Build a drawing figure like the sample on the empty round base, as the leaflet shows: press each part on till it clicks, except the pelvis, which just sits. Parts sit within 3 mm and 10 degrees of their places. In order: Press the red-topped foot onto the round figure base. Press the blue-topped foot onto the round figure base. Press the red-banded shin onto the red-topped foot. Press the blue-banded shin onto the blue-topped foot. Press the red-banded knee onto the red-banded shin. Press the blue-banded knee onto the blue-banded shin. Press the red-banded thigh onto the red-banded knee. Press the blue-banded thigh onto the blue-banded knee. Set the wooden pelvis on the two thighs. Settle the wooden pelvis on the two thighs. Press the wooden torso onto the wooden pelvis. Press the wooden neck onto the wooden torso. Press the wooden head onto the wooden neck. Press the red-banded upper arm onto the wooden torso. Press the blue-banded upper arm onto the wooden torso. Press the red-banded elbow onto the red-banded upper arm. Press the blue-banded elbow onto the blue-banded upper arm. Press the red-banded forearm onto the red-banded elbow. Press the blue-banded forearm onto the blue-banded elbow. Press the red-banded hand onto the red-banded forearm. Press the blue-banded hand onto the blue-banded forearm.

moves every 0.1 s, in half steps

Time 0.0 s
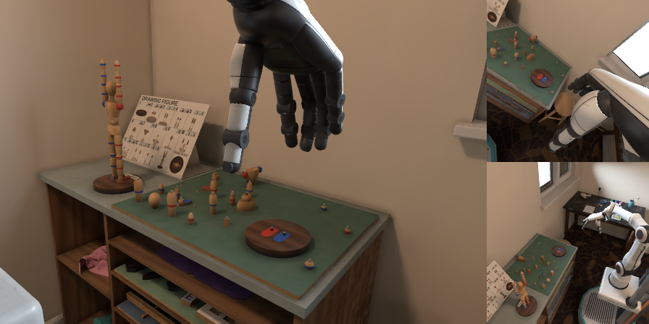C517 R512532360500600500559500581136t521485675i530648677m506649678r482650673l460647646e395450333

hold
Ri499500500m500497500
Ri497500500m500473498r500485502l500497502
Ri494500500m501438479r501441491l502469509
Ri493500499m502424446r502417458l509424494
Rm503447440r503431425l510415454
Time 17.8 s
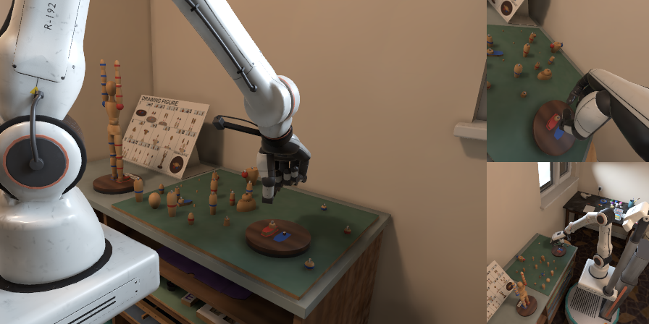C517 R523583442501600501535499594002t524549655i525584656m509561599r486558588l469557579e448452375

R456440570500512500500m499498505l500500502
R448464582500514500500m500500503r500500503
R445480584500514500500m500501503r500500503l501500502
R447488572502510500500l501500502
R448490558502510500500r500499502
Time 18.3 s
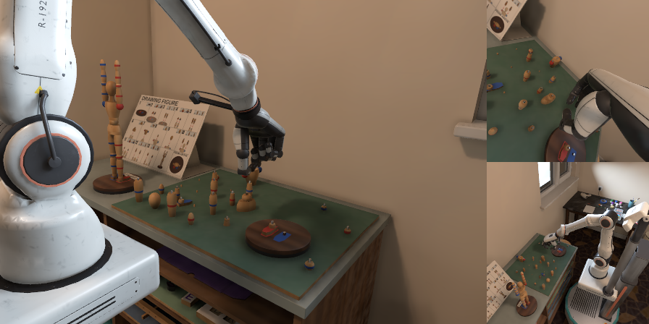C517 R509576463502600500545499589002t524549655i525585656m509561604r486558592l469557583e438450374

R449490550502510502500m500501502r500499502l500499502
R450490542502508502500
R452492532502508500500l501499501
R451494528502508500500
R449492526502506502500
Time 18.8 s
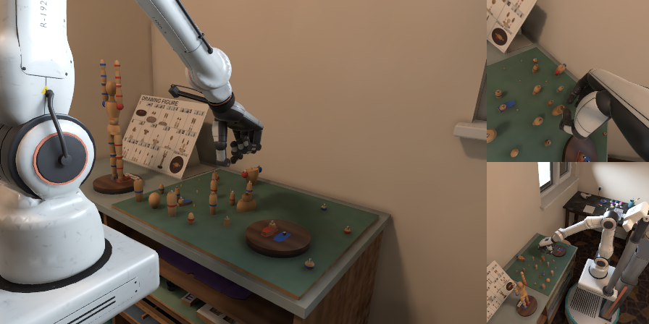C517 R495574474501600500552499586002t524549655i525585656m509561605r486557594l470555584e435450373

R448492522502506502500
R446494517502508500500
R444494517500508500500
R443496515500508502500
R435504513500508502500
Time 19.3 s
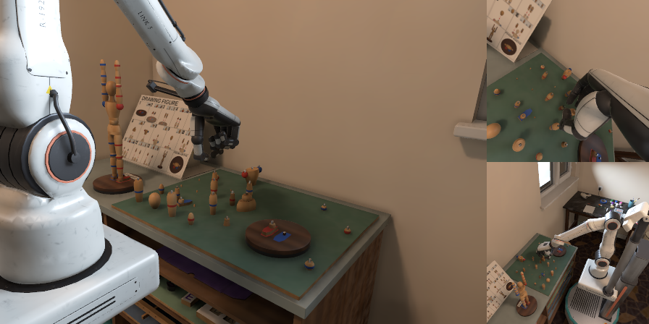C517 R480573479501600500558499582002t524549655i525585656m509561605r486557594l470555584e432450371

R429510510500508502500
R431520511502508500500
R439540510502510500500
R446560509500510502500
R460576507500512502500
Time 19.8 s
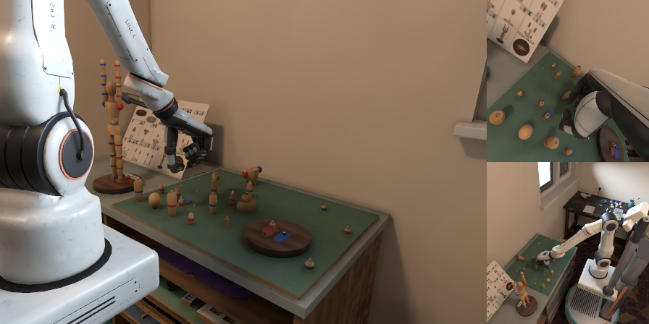C517 R463583482501600500565499576002t524549655i525585656m509561605r486557594l470555584e432450376

R477584502502512502500
R490574498502508502500
R498554498
R502526498
hold
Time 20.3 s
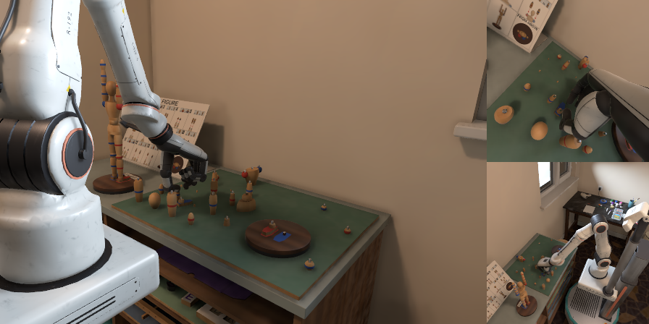C517 R461598483501600500569499573002t524549655i525585656m509561605r486557594l470555584e433453391

R500498498
hold
R500500498
R500512498
R500526500
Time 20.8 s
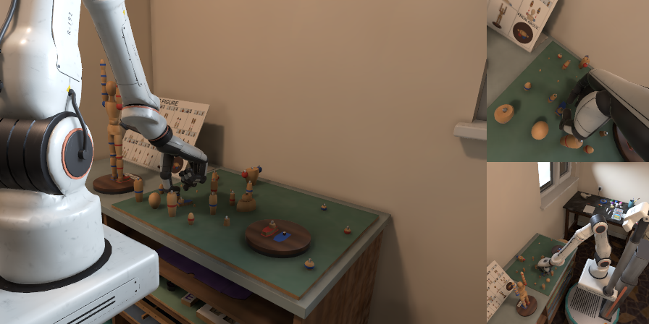C517 R461600483501600500569499573002t524549655i525585656m509561605r486557594l470555584e433453393

R500530500
R500524500
R500514498502500500500
hold
hold
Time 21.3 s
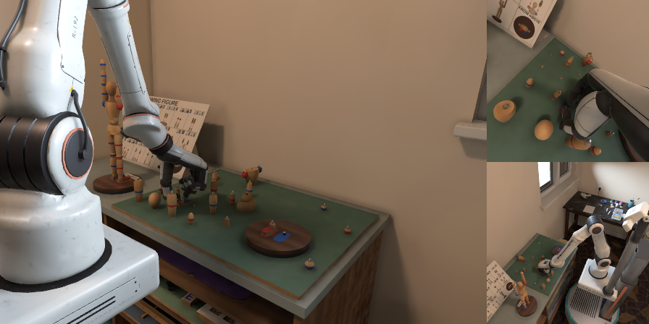C517 R461605483500600501569499573002t524549655i525585656m509561605r486557594l470555584e434455398

Rt500502500i500498501
Rt500505500i500496501
Ri500495500
Rt500504500i501494500
Rt500503500i501494500
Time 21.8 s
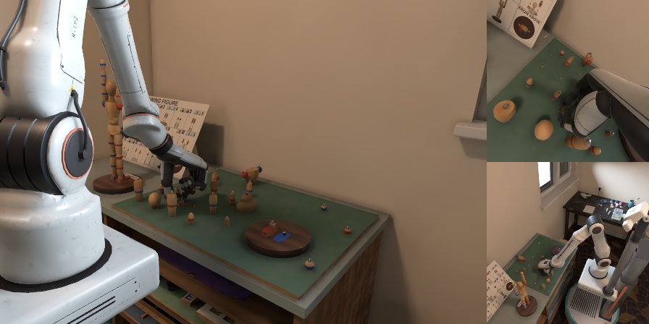C517 R461605483500600501569499573000t524555655i526579657m509561605r486557594l470555584e434455398

Rt500503500i501494500
R500498498t500504500
R500494498t500500499i500498498
R500488498t501503498i501496497m500501498r500500498l500500498
R500478498t501503497m500500496r500500496l500501497
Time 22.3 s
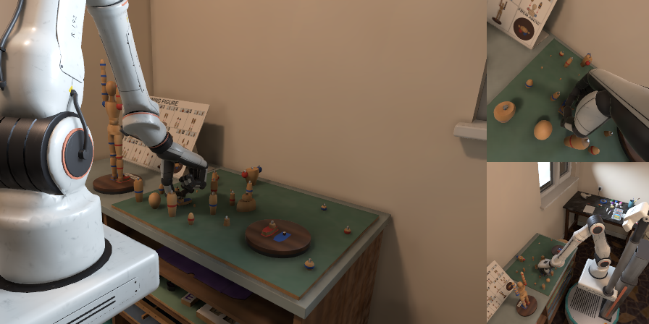C517 R461603483500600501569499573000t524556655i527576657m509562604r486557593l470556583e434455397

R500472498t501505498i501495498m500499495r500500496l501500496
R500470498m500500495r500500496l501501496
R502472500t501506497i501494497m500500495r500500496l501501497
R502482500t501507497i501494497m500500496r500500496l500501497
R500492498t501508496i501493496m500500496r500501496l500501497
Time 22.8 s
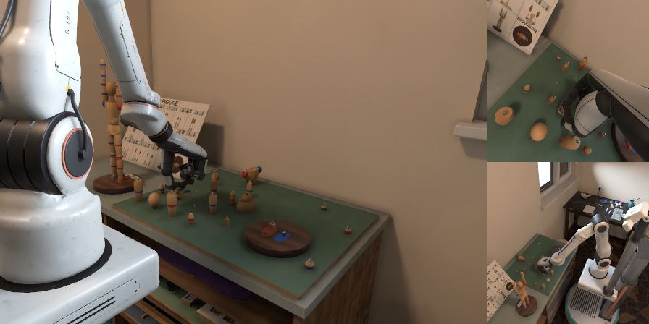C517 R461597483500600501569499573000t524556655i527575657m509561597r486557586l470557577e433453390

Rt501506497i501495497m500500496r500501496l500501497
Rt500504498i500496498m500500496r500501496l500501497
Rm500501497r499501498
Rt501504498m500502499r499502499
hold
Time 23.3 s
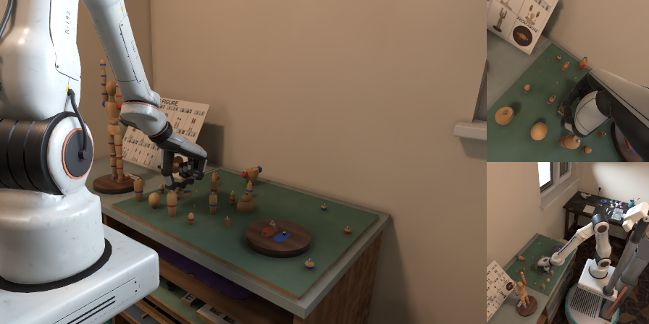C517 R461597483500600501569499573000t524556655i526575657m509563592r486559582l469558574e433453390

R502500498
hold
hold
hold
R503480496500510500500
R505462495500518500500
